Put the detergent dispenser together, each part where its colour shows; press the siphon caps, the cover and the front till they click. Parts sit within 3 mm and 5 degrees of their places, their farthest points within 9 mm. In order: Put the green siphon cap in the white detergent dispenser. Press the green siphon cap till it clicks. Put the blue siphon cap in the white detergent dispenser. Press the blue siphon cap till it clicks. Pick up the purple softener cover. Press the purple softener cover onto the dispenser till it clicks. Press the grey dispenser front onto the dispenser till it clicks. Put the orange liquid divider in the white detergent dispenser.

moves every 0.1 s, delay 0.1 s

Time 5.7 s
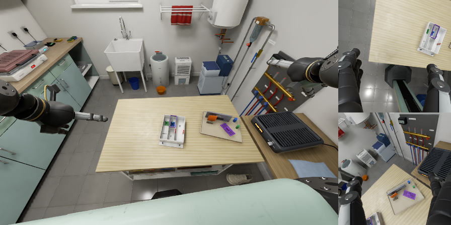C550 R605560356534552578580528447126t500424645i523602629m500574647r477602629e629499248 L416589309504592540597488520126t500576645i523426647m500426647r477426647e359532234 E488550

E436499
hold
hold
hold
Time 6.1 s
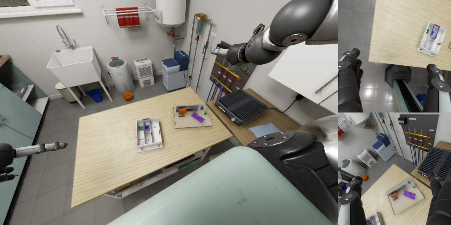C550 R567560379511552585592528471126t500424645i523602629m500574647r477602629e619499282 L399589282492592539588488546126t500576645i523426647m500426647r477426647e364532194 E472550

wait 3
Rt500501500m500499500
Rt500504500m500496500
Rt500508500m500492500
Rt500510500m500490500
Rt500511500m500490500
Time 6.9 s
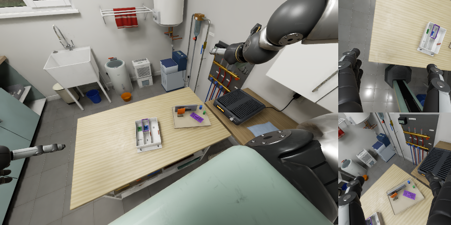C550 R566560380511552585592528472116t500432645i523602629m500566647r477602629e619499283 L398589281492592539587488547126t500576645i523426647m500426647r477426647e365532193 E472550

Rt500509500m500490500
Rt500508499m500489499
Rt500506499m500489499
Rt500506500m500489500
